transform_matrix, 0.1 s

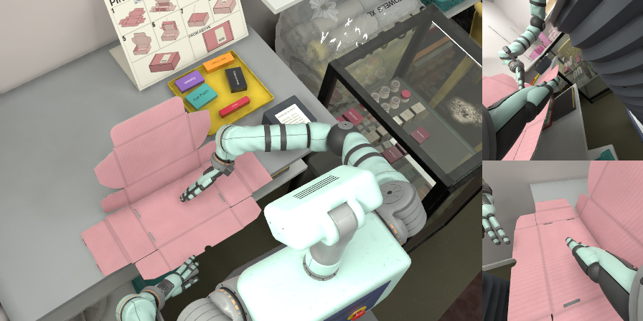R 383 23 886, -65 7 -75, 54 74 -40, 26, tips 46 88 62, 22 121 81, 3 131 83. L 229 212 837, 9 -20 -97, -43 88 -22, 24, tips 47 -87 63, 23 -119 82, 3 -129 86. Base. Camera -184 380 2340, 39 -30 -87, -50 -86 7
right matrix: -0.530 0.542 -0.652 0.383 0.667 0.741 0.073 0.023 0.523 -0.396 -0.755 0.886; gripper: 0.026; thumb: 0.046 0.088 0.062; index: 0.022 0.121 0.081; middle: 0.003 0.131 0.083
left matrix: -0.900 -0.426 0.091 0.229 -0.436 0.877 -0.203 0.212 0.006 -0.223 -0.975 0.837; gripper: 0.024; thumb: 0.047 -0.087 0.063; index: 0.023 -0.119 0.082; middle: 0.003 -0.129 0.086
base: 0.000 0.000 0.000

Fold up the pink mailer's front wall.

right matrix: -0.498 0.522 -0.693 0.379 0.698 0.715 0.038 0.017 0.515 -0.465 -0.720 0.877; gripper: 0.010; thumb: 0.047 0.088 0.063; middle: -0.014 0.098 0.106
left matrix: -0.904 -0.413 0.111 0.213 -0.427 0.865 -0.262 0.214 0.012 -0.284 -0.959 0.800; gripper: 0.025; index: 0.022 -0.120 0.081; middle: 0.003 -0.129 0.085
